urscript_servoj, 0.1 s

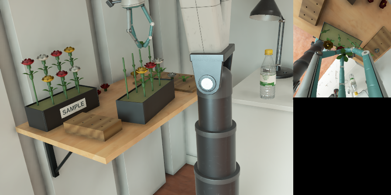R joints 89 59 -82 128 -87 102 -15, 336 -208 267, -3 -10 -99, -10 -99 10, 7, tips 0 -4 199, 10 5 200, -14 7 200. Torso joints 502. Base. Camera -235 845 498, 45 -82 -35, -89 -44 -10
servoj([1.5546, 1.0275, -1.4384, 2.2315, -1.5209, 1.7739, -0.2688])
rq_move(244)
set_thumb([0.000, -0.004, 0.199])
set_index([0.010, 0.005, 0.200])
set_middle([-0.014, 0.007, 0.200])
set_torso([0.502])
set_base([0.000, 0.000, 0.0000])

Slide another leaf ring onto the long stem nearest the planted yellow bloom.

servoj([1.5814, 0.8047, -1.4637, 2.1332, -1.5053, 1.7856, -0.1590])
rq_move(255)
set_thumb([0.000, -0.002, 0.198])
set_index([0.004, 0.003, 0.198])
set_middle([-0.009, 0.006, 0.198])
set_base([0.000, 0.000, -0.0001])
